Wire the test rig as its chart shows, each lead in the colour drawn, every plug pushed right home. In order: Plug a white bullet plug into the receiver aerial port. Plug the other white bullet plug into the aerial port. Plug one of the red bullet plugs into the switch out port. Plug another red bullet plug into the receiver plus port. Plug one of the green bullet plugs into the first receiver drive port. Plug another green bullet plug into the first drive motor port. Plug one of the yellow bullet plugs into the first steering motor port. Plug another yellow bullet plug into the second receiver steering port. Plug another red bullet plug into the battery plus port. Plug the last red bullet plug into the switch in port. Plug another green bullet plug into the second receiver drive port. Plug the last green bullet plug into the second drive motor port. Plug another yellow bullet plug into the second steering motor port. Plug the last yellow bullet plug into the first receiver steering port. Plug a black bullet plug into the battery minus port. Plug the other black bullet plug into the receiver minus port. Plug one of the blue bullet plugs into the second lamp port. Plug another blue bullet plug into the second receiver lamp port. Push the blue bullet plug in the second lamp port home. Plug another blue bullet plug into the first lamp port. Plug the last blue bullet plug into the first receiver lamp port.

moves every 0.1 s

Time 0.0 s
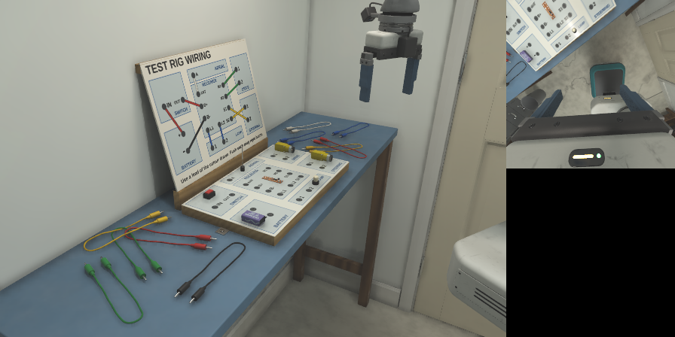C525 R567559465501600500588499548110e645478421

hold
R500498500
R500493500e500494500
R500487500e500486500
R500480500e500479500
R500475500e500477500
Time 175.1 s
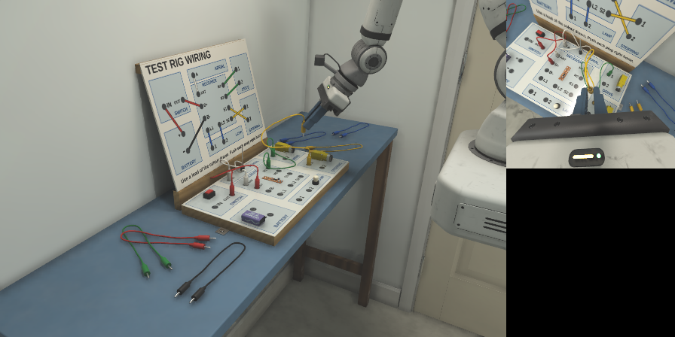C525 R531593513440579511500486599010e586458484

R497515472489504503500
R496528466488502501500
R496538472491501500500
R498539484
R500531494
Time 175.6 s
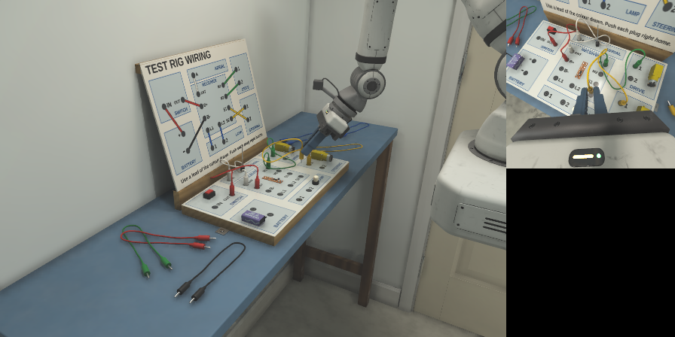C525 R530608502439579501503500600010e576468490

R500522498
R500511500
hold
hold
hold
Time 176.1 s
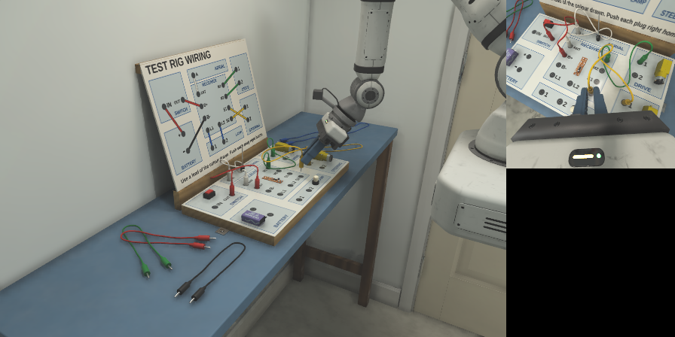C525 R530612501439579502503500600010e572473493

R500500500
R500501500
R501503499
R501505498
R501507498
R500507499
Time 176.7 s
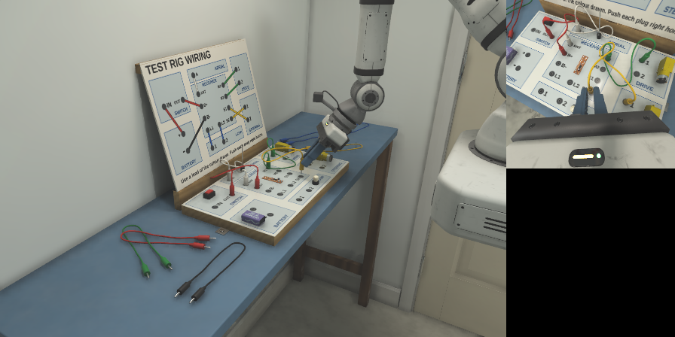C525 R530614501439579501503500600010e571475494

R500505500
R500504500
R500504500
R500503500
R500502500
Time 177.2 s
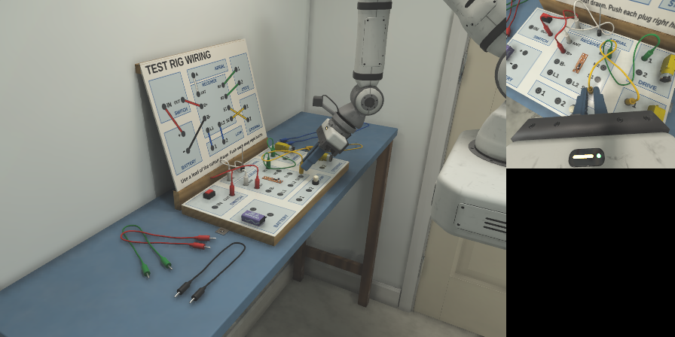C525 R530616501439579501503500600010e570477495

hold
hold
hold
R500504500
R500508500
R500511500
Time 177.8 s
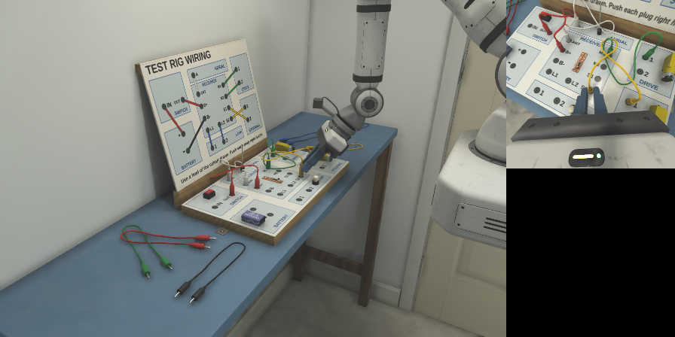C525 R530618501438579502503500600010e569478496

R500511500
R500510500
R500506499
R501502499
R501499499
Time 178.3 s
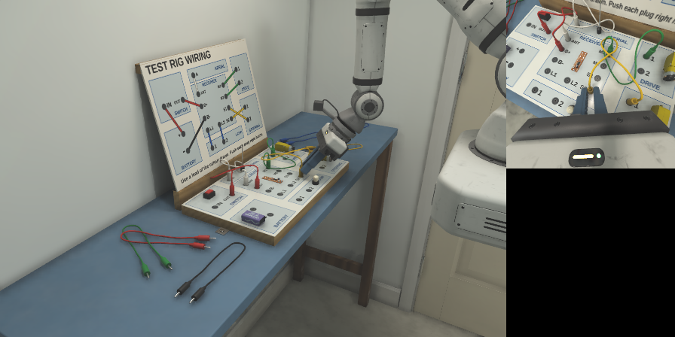C525 R530619501438578502503500600010e568480497

R501498499500500498500
hold
hold
R501498499500500500514
R501498499500500500511
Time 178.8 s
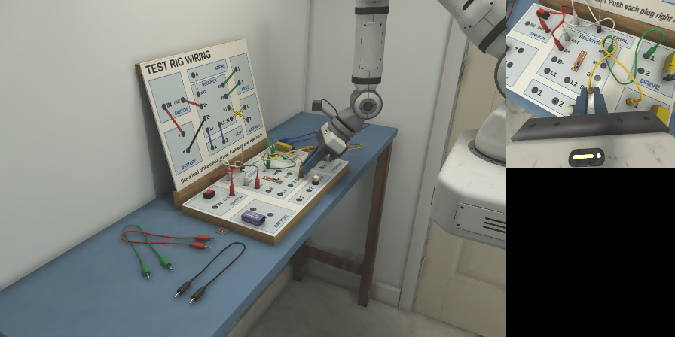C525 R530619501439579502503500600016e568479496

hold
hold
R501499500
R508492500
R516482500
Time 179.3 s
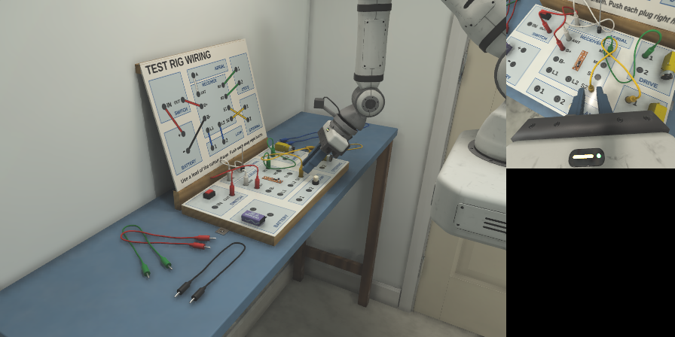C525 R532616501439579502503500600021e570478496

R526469501
R529459500501500501500
R518451500504500501500
R500449498508500500500
R480454491510497497500
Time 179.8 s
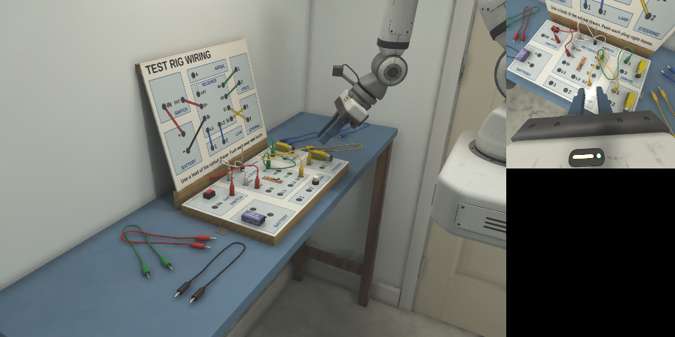C525 R539595500439579508503492600021e585459485

R467463482510495494500
R459475476509495490500
R456485470507496488500
R455492467505498486500
R456496466503500486500
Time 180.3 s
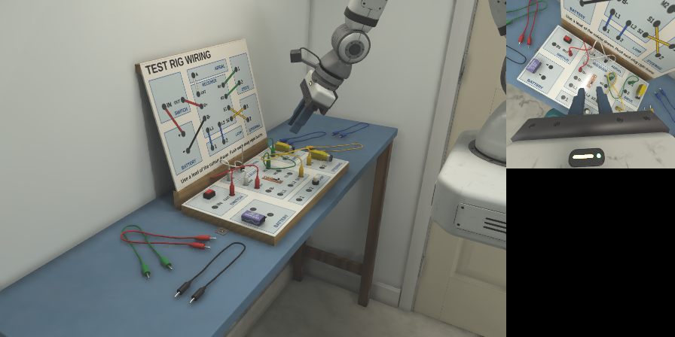C525 R518585488455588515494480598021e583450461

R457499465501502486500
R457501464500503486500
R457501464500505486500
R457501464499507486500
R457500464497509487500
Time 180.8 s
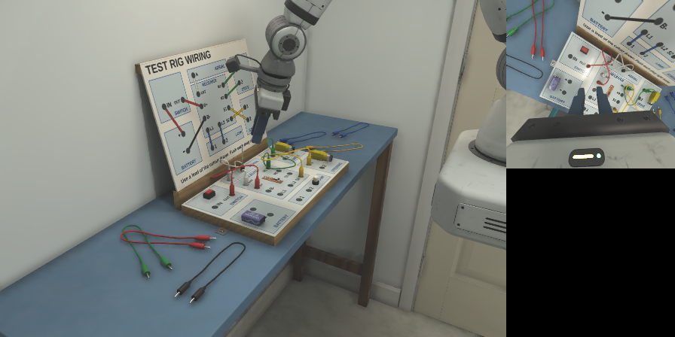C525 R496585470479596517498482598021e569455449

R457501464496510487500
R457504464494511486500
R459508464493511486500
R468512471493510488500
R478514478494507490500
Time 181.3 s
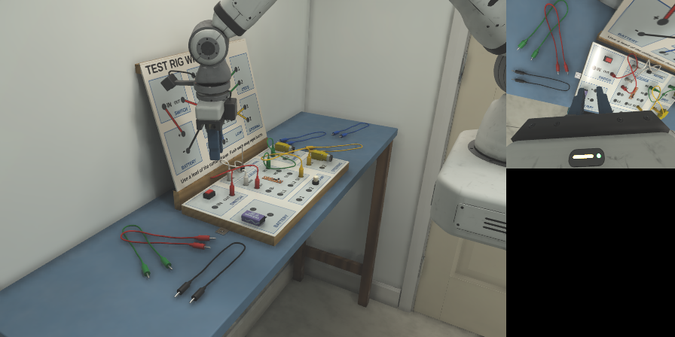C525 R477588454503600509512490599021e550471443

R483514483494506492500
R483516483494506492500
R482527480494507489500
R482539477493507487500
R485544478494505489500
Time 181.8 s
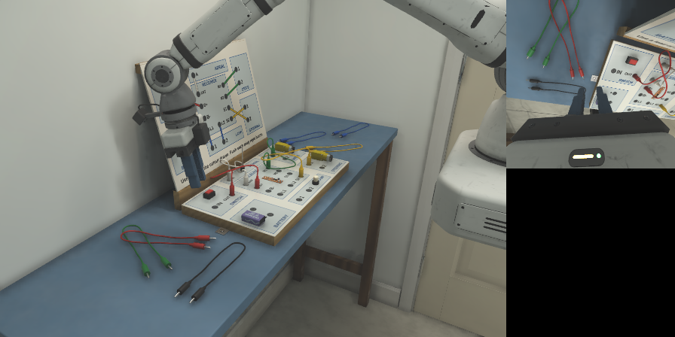C525 R468602444522597497523498597021e535491442

R489539483495502493500
R494528488497500496500
R496519493
R497510496
hold
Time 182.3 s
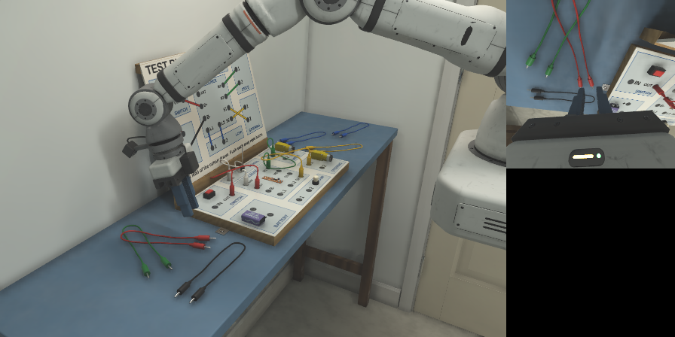C525 R465613440527596494523500597021e528507440

hold
hold
hold
R501492500500499498500
R502485500499497495500
R505490498498495492500
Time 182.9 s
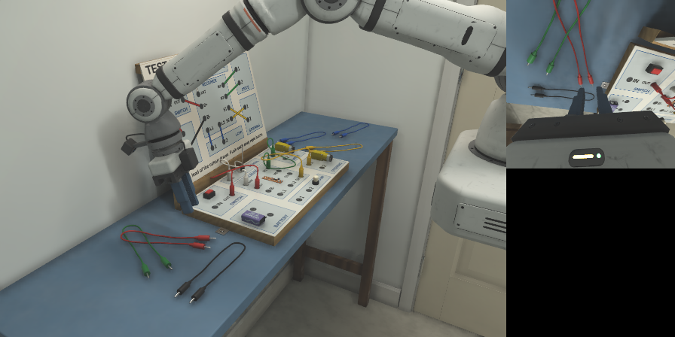C525 R465610440530595494521500598021e528507440

R509503497498495489500
R512510497498494488500
R512512497498494487500
R509516497499493486500
R506523498499493486500
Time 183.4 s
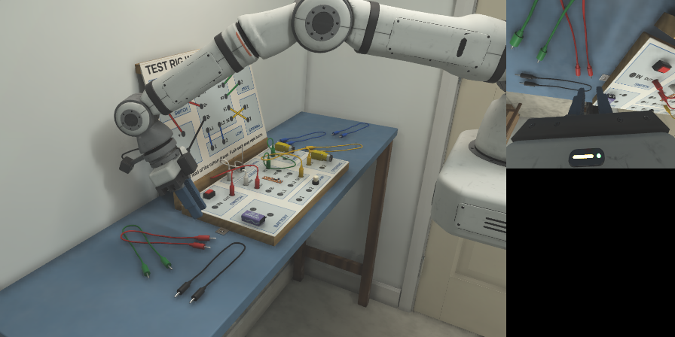C525 R470613438549587494511500599021e524521439

R503528499499494489500
R502528501499497493500
R502524500500499497500
R501519500
R500513500
